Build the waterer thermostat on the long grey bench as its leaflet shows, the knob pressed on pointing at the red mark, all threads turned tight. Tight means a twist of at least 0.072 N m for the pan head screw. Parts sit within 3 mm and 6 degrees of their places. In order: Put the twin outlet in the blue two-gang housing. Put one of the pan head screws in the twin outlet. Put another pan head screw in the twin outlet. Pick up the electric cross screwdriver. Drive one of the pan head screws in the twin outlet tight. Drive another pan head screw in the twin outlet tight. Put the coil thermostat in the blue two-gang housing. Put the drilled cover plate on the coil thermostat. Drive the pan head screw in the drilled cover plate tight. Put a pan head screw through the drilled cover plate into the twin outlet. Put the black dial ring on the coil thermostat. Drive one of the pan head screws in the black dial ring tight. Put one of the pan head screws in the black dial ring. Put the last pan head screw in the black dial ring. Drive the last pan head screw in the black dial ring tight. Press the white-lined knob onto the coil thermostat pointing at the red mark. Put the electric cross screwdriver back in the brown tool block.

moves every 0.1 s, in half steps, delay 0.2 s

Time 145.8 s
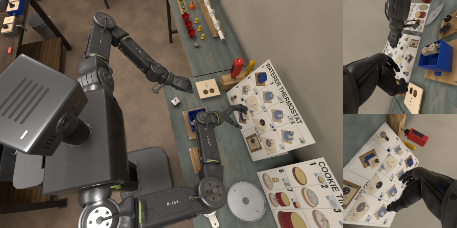C566 R573692327590529468534500594069t513498605i518580605m503580605r489581602l477580590e522654248 L513696367544589515418533547010t515477591i515444591m505464562r492466555l482467550e421634414

hold
R499498497
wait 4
R501498496 L499498496
hold
hold
hold
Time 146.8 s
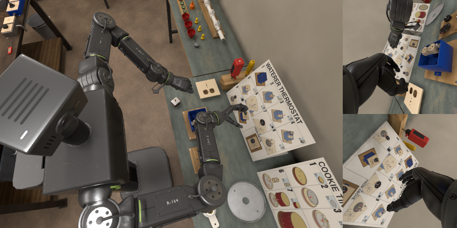C566 R574692328591526468533500594069t513498605i518580605m503580605r489581602l477580590e522654249 L513696367544589515418533547010t515477591i515444591m505464562r492466555l482467550e421634414

hold
Li500500501
Lt500504505i499494507m499500507
Lt500515513i501482514m499494524
Lt501527513i502472512m499472539
Lt500528508i503476506m500451535
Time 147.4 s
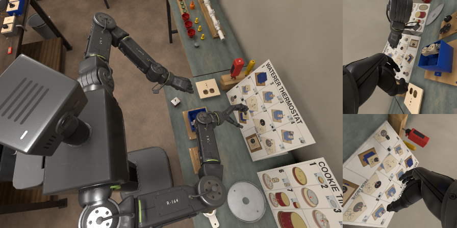C566 R574692328591526468533500594069t513498605i518580605m503580605r489581602l477580590e522654249 L513696367544589515418533547011t514477592i514443593m505464563r492466555l482467550e421635414

Lt498520501i504485500m501458521
Li504494498m501470504
Lm501487499
hold
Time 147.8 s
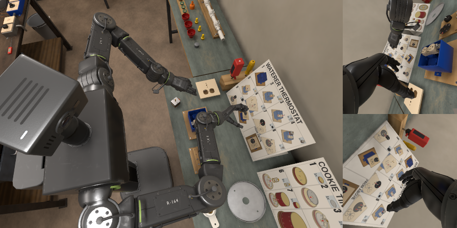C566 R574692328591526468533500594069t513498605i518580605m503580605r489581602l477580590e522654249 L513696367544589515418533547076t514507604i517413605m505423606r492466555l482467550e421635414

B501501503
B503504513
B506509529
R497500501 B509515545
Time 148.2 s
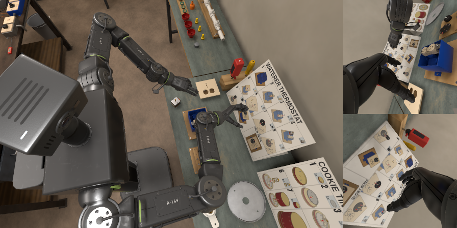C566 R574692328591526468533500594069t513498605i518580605m503580605r489581602l477580590e522654249 L513696367544589515418533547080t513510603i520414605m505411605r492466555l482467550e420635415

B512520557
B514522566
B514523570
B514523568
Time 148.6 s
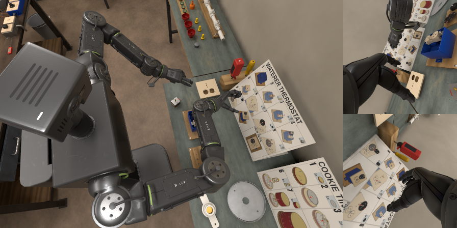C566 R570692352594526480521500598069t513498605i518580605m503580605r489581602l477580590e528654268 L505695384542589520413532537080t513510603i520414605m505410605r492466555l482467550e407635420

B513521561
B511517551
B507512537
B504506520
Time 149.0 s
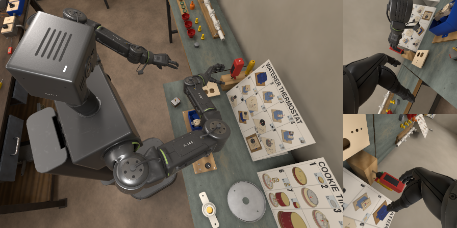C566 R556692391597526498502500600069t513498605i518580605m503580605r489581602l477580590e532654299 L487696409537589528407533519080t513510603i520414605m505410605r492466555l482467550e384634424

hold
hold
hold
hold
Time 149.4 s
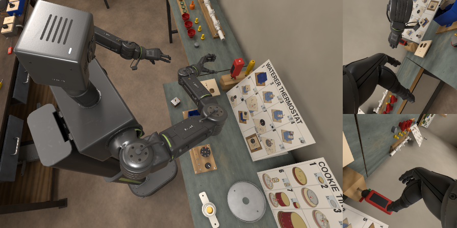C566 R550692404596526505494500600069t513498605i518580605m503580605r489581602l477580590e532654310 L479696417535589530406533512080t513510603i520414605m505410605r492466555l482467550e375635425

hold
hold
hold
hold
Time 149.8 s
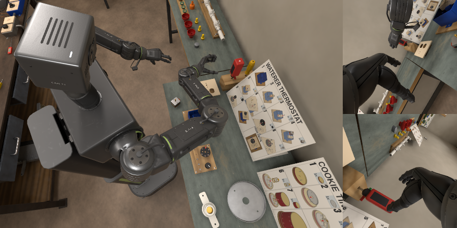C566 R550692403596526505495500600069t513498605i518580605m503580605r489581602l477580590e532654310 L479696416535589530406533512080t513510603i520414605m505410605r492466555l482467550e375635425

R513502494500496500500
R526508491500490500500
R550516487500482500500
R569522482500476500500
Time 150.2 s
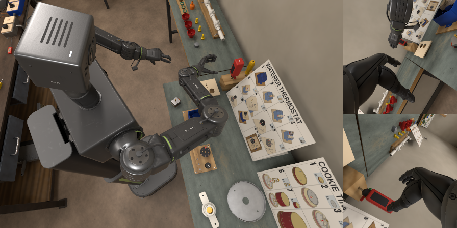C566 R550692403596526506494500600069t513498605i518580605m503580605r489581602l477580590e532654310 L479696416535589530406533512080t513510603i520414605m505410605r492466555l482467550e375635425

R569522480500476500500
R556516482500480500500
R533510488
hold
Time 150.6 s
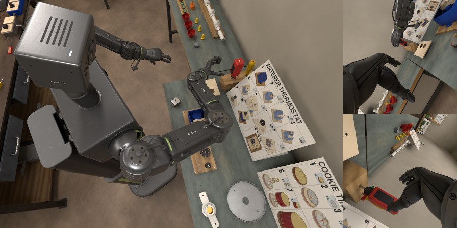C566 R558695402596526514485500599069t513498605i518580605m503580605r489581602l477580590e536654304 L479696417535589530406533512080t513510603i520414605m505410605r492466555l482467550e375635425

hold
R501500498
hold
hold
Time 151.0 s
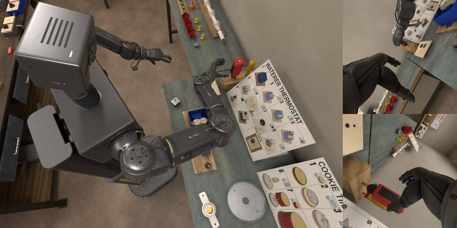C566 R564697401594526521478500598069t513498605i518580605m503580605r489581602l477580590e538654301 L479696417535589530406533512080t513510603i520414605m505410605r492466555l482467550e375635425

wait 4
R499498497
hold
hold
R509502499502492501500
R521508498502484501500
R539514496503472499500
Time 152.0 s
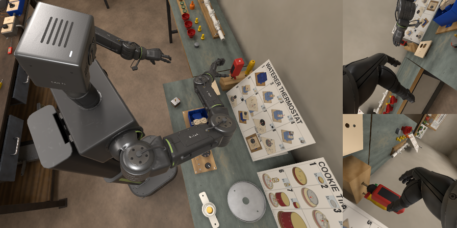C566 R564697401594526521478500598069t513498605i518580605m503580605r489581602l477580590e538654301 L479696417535589530406533512080t513510603i520414605m505410605r492466555l482467550e375635425

R552520496503464499500
R556522497500466500500
R550520501500476500500e498510493
R542516505
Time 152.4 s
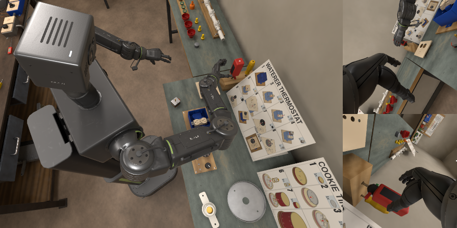C566 R568699401591525532467499594069t513498605i518580605m503580605r489581602l477580590e539654297 L479696417535589530406533512080t513510603i520414605m505410605r492466555l482467550e375635425

R537512510500494500500
R532510510
R529508509
R521504507
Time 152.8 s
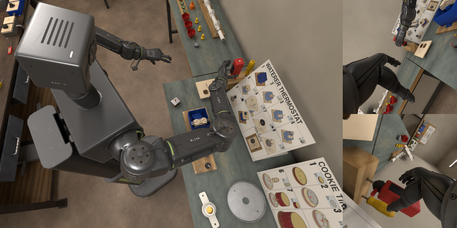C566 R575702403587525542457499590069t513498605i518580605m503580605r489581602l477580590e538656297 L479696416535589530406533512080t513510603i520414605m505410605r492466555l482467550e375635425

R514504502
R508500501
R503498499500500500500
hold
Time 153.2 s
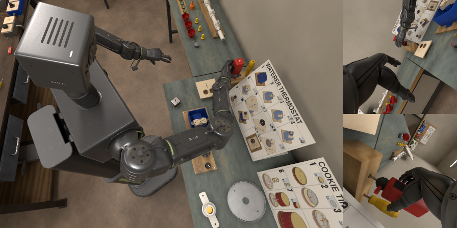C566 R580703405587525542457499590069t513498605i518580605m503580605r489581602l477580590e536658300 L479696417535589530406533512080t513510603i520414605m505410605r492466555l482467550e375635425

hold
hold
R499498497500506500500
R501498498500512500500
R500498500500522500500
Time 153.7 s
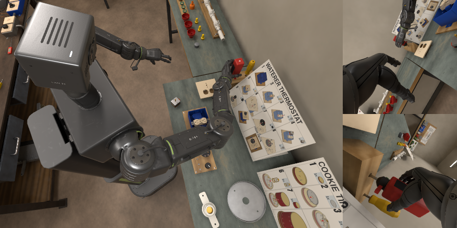C566 R580703405587526542457499590069t513498605i518580605m503580605r489581602l477580590e536658300 L479696417535589530406533512080t513510603i520414605m505410605r492466555l482467550e375635425

R503498499500528500500
R501498498498526499500
R501498498498522499500
hold
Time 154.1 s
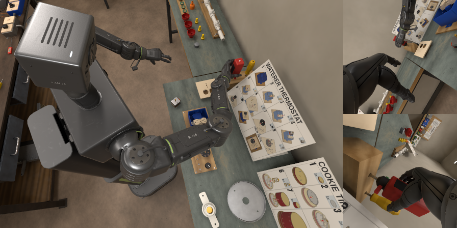C566 R581703405591526534465499594069t513498605i518580605m503580605r489581602l477580590e535658303 L479696417535589530406533512080t513510603i520414605m505410605r492466555l482467550e375635425

hold
hold
hold
hold
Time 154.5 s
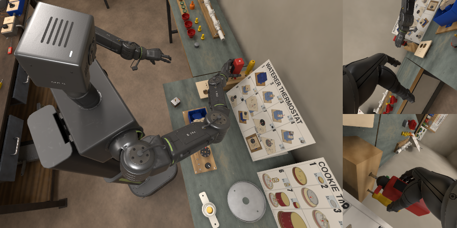C566 R581703405593526525474500597069t513498605i518580605m503580605r489581602l477580590e534657305 L479696417535589530406533512080t513510603i520414605m505410605r492466555l482467550e375635425

Rt500503500i500496500m500495500r500495500l500495502
hold
Ri500496500m500495500r500495500l500495502
Rt500502500i500496500m500495500r500495500l500495501
Rt500502500i500495500m500495500r500495500l500495500
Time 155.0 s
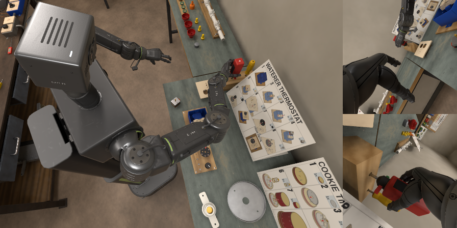C566 R581703405593526525474500597064t513500605i518577605m504576605r489577602l477577591e534657305 L479696417535589530406533512080t513510603i520414605m505410605r492466555l482467550e375635425

Rt500502500m500495500r500495500
Rt500502500i500496500m500495500r500495500l500497499
Rt500502500i500495500m500495500r500495500l500495500
Ri500495500m500495500r500495500l500495500
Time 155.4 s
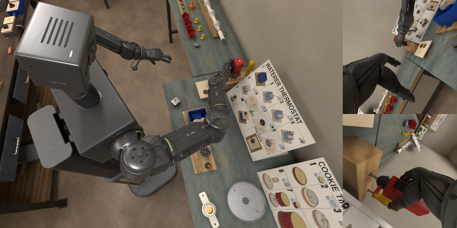C566 R581703405593526525474500597055t513503605i517572605m504570605r490571602l477570592e534657305 L479696417535589530406533512080t513510603i520414605m505410605r492466555l482467550e375635425

Rt500502500i500495500m500495500r500495500l500494500
Rt500502500i500495500m500495500r500495500l500495500
Rt500502500i500495500m500495500r500495500l500495500
Rt500502500i500495500m500495500r500495500l500495500
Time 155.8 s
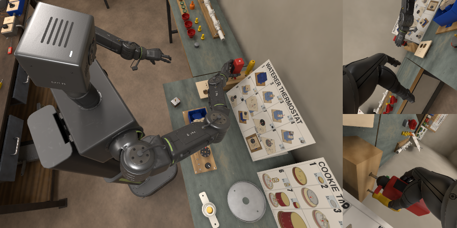C566 R581703405593526525474500597048t513505605i517566605m504564605r490565602l477564592e534657305 L479696417535589530406533512080t513510603i520414605m505410605r492466555l482467550e375635425

Rt500503500i500495500m500495500r500495500l500495500
Ri500494500m499500500r500495500l500495500
Rt500499500i500494500m500502500r500495500l500495500
Rt500506499i500497499m500497499l500499500
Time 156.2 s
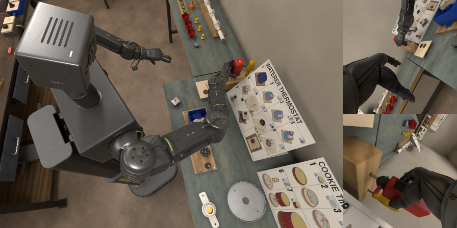C566 R581703405593526525474500597041t513507605i517561605m504560606r490560602l477559592e534657305 L479696417535589530406533512080t513510603i520414605m505410605r492466555l482467550e375635425

Rt501521497i500491497m500493498r500497499l501499500
Rt502535492i500485495m500489497r500496499l501499500
Rt502537490i499483494r500494498
Rt503538489i499480493m501488496
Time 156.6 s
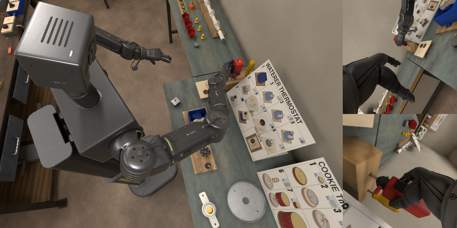C566 R581703405593526525474500597038t513508605i518558605m503558605r489557603l477557592e534657305 L479696417535589530406533512080t513510603i520414605m505410605r492466555l482467550e375635425

Ri499479493m501487496r501494498
Rl500497499
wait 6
Rt502538489i500485496m500488496r500495499l500510500
Rl501511500
Rl501513499
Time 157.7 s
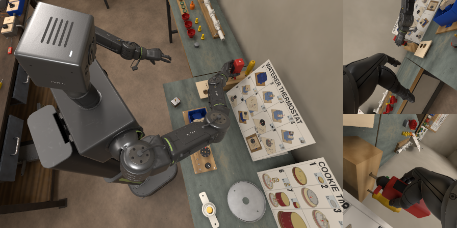C566 R581703405593526525474501597036t513509605i517557605m504557605r490557602l476557591e534657305 L479696417535589530406533512080t513510603i520414605m505410605r492466555l482467550e375635425

R499498496i500483495l502510499
Rl500507499
Rr501494498
Rl499503500
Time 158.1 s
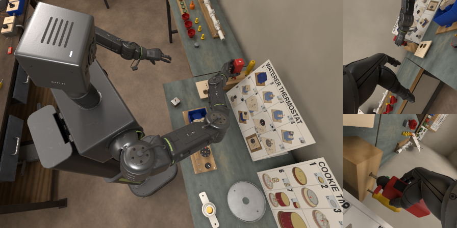C566 R581703405593526525474501597036t513510605i518558606m503558606r489558603l478572591e534657305 L479696417535589530406533512080t513510603i520414605m505410605r492466555l482467550e375635425

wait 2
R499490496
R499480497
R499466497
R499452497
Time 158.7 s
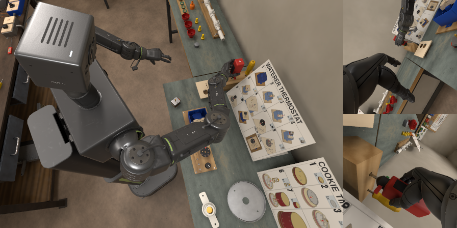C566 R581703405593526525474501597036t513510605i518558606m503558606r490558603l477576591e534657305 L479696417535589530406533512080t513510603i520414605m505410605r492466555l482467550e375635425

R497446497e516464495
R497442497e517460493
R499430497e519452493
R499418497e521446494
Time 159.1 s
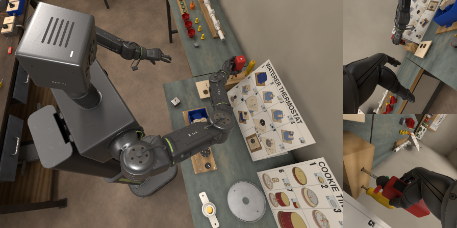C566 R581697405593526525474501597036t514509605i518558606m503558606r490558602l477576591e536653304 L479696416535589530406533512080t513510603i520414605m505410605r492466555l482467550e375634425

R499408497
R496404492
R488408486502498501500
R474420471502494501500
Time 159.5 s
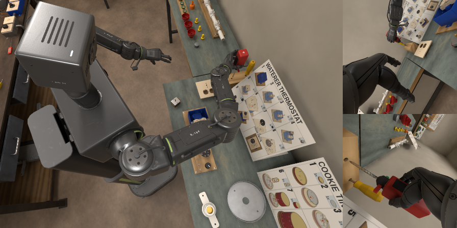C566 R581684405593526525474500597036t515510605i518559606m503558606r490557602l477576591e540645302 L479696417535589530406533512080t513510603i520414605m505410605r492466555l482467550e375634425

R449440450500486500500
R427460426500478500500e531462416
R409476410500472500500
R401482401500470500500
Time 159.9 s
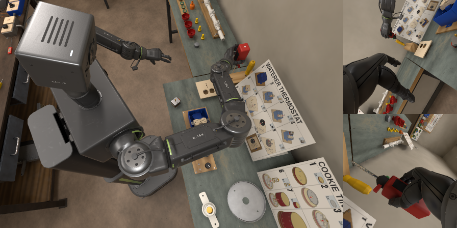C566 R576673400592526529470500595036t515510605i518559606m503557606r490557602l477576591e544637296 L479696417535589530406533512080t513510603i520414605m505410605r492466555l482467550e375634425

R398488400500468500500
R398488400500468500500
R398490400500468500500e503490398
R396488399500470500500
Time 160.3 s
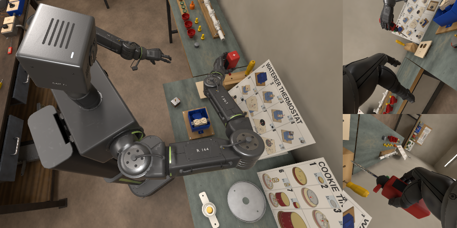C566 R561670386586526544455500589036t515510605i518559606m503557606r490557602l477576591e548633279 L479696416535589530406533512080t513510603i520414605m505410605r492466555l482467550e375635425

R395488401500470500500
R397488402500470500500
R403490408500470500500
R415492418500474500500
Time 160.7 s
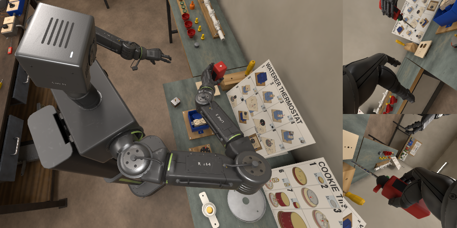C566 R544668371578525557441500580036t515510605i518559606m503557606r490557602l477576591e548632263 L479696417535589530406533512080t513510603i520414605m505410605r492466555l482467550e375635425

R434492437500480500500
R453494456500486500500e488494458
R473496474
hold
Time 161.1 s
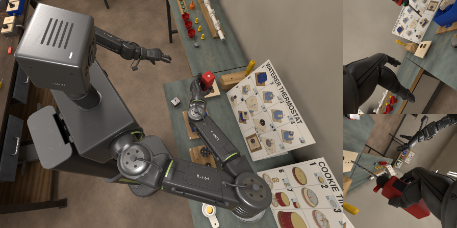C566 R531667359569525567430500572036t515510605i518559606m503557606r490557602l477576591e545633249 L479696416535589530406533512080t513510603i520414605m505410605r492466555l482467550e375635425

hold
hold
R497498497
hold
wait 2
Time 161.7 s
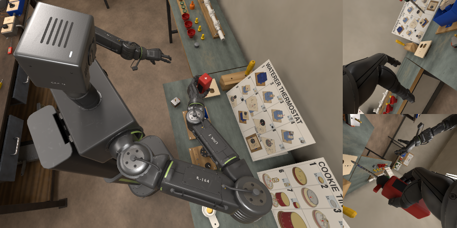C566 R528667357568525569429500570036t515510605i518559606m503557606r490557602l477576591e544632246 L479696416535589530406533512080t513510603i520414605m505410605r492466555l482467550e376635425

R497500497
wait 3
B500500499
B498497491
B495492477
B491487460
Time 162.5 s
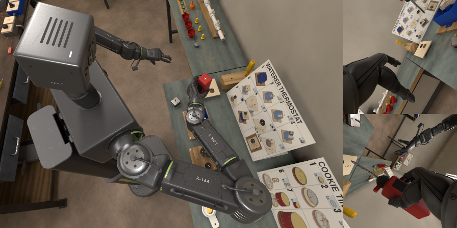C566 R528667357568525569429500570036t515510605i518559606m503557606r490557602l477576591e544632246 L479696416535589530406533512080t513510603i520414605m505410605r492466555l482467550e376635425

R501496490500500500500 B488484446
B485481436
B484479431
R496498499 B484479431
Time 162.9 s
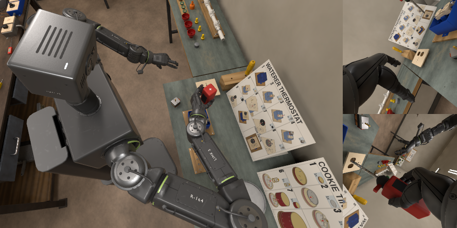C566 R533667341575526561436501577036t515510605i518559606m503557606r490557602l477576591e537632227 L491696405538589526408533522080t513510603i520414605m505410605r492466555l482467550e388635424

B485480435
B487483444
B491487458
B495492474
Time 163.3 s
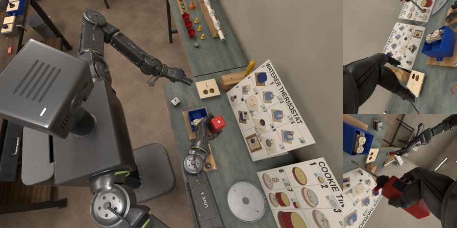C566 R537667307585526545453501588036t515510605i518559606m503557606r490557602l477576591e519632197 L508696379542589519414532540080t513510603i520414605m505410605r492466555l482467550e412635418

hold
hold
hold
hold
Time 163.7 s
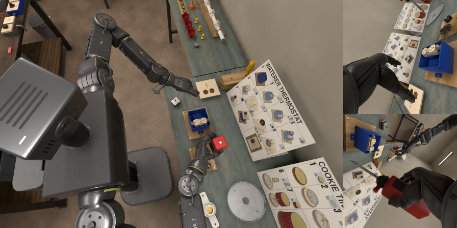C566 R537667293589525538461500592036t516510605i518559606m503557606r490557602l477576591e509632185 L514695366544589515418532547080t513510603i520414605m505410605r492466555l482467550e422635415

hold
hold
hold
hold
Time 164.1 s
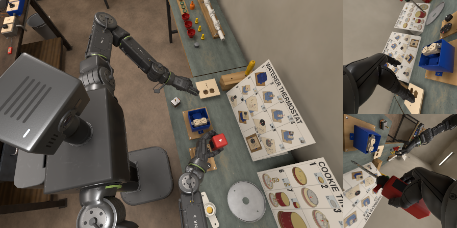C566 R537667294589526538461501592036t516510605i518559606m503557606r490557602l477576591e509632185 L514696367544589515418533547080t513510603i520414605m505410605r492466555l482467550e422635415

hold
hold
hold
hold
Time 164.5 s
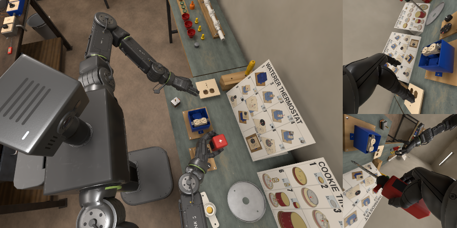C566 R537667294589526538461501592036t516510605i518559606m503557606r490557602l477576591e509632185 L514696367544589515418533547080t513510603i520414605m505410605r492466555l482467550e422635415

hold
Re500498500 L498500499e503500499
R498500499 Le503498499
Re501494503 Le503494499
Re501490504 L496502499e505494497
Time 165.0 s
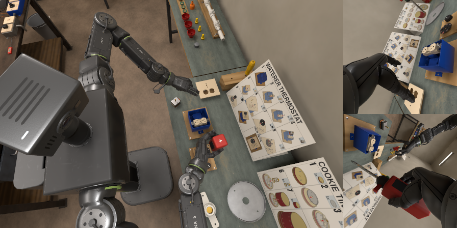C566 R537667294589526538461501592036t516510605i518559606m503557606r490557602l477576591e509632185 L514696367544589515418533547080t513510603i520414605m505410605r492466555l482467550e422635415

Re501486504 Le505490497
Re501484504 Le506490496
Re498486506 Le504488495
Re498484506 Le504488493
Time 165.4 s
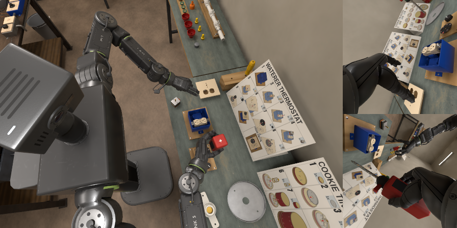C566 R537667294589526538461501592036t516510605i518559606m503557606r490557602l477576591e509631185 L514696367544589515418533547080t513510603i520414605m505410605r492466555l482467550e422633414

Re496482505 Le502486492
Re496480507 Le503486490
Re496480507 L496498499e503486490
Re496482507 Le501488490
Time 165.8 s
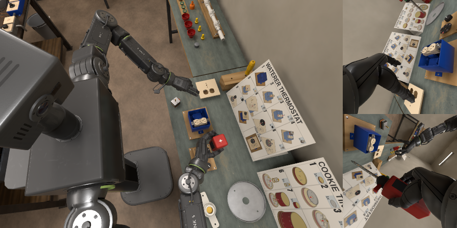C566 R537667294589525538461501592036t516510605i518559606m503557606r490557602l477576591e509628186 L514696367544589515418533547080t513510603i520414605m505410605r492466555l482467550e423631413

R497498497e498484506 Le501490492
R497496497e499486504 Le501492492
Re499488504
L498496499
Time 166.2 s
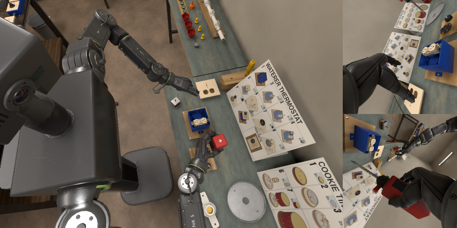C566 R537667294589525538461501592036t516510605i518559606m503557606r490557602l477576591e508626187 L514696367544589515418533547080t513510603i520414605m505410605r492466555l482467550e423629412

hold
hold
hold
R494498506
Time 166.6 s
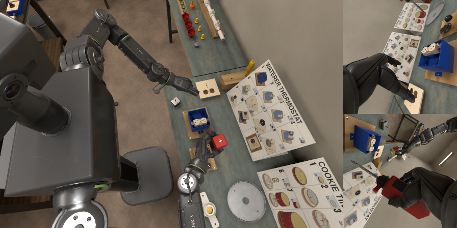C566 R537667294589526538461501592036t516510605i518559606m503557606r490557602l477576591e508624188 L514696367544589515418533547080t513510603i520414605m505410605r492466555l482467550e423628411

R488500517500498500500
R480506536500496500500
R472512554500494500500
R464516574500492500500
R457518587500490500500e540530584
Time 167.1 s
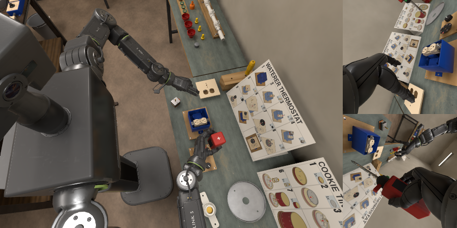C566 R535668297588526539460501591036t516510605i518559606m503557606r490557602l477576591e509625190 L514696367544589515418533547080t513510603i520414605m505410605r492466555l482467550e423628411

R453520594500490500500e539532594
R452520596500490500500e533534599
R450522597500488500500e525534598
R450520597500488500500e518534600
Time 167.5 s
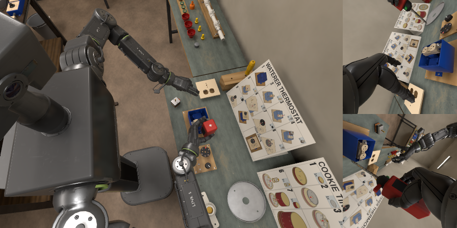C566 R530671311587525543455501589036t516510605i518559606m503557606r490557602l477576591e515630202 L514696367544589515418533547080t513510603i520414605m505410605r492466555l482467550e423628411

R451522595500488500500e512534600
R454522590500490500500e507532595
R464522566500492500500
R478520537
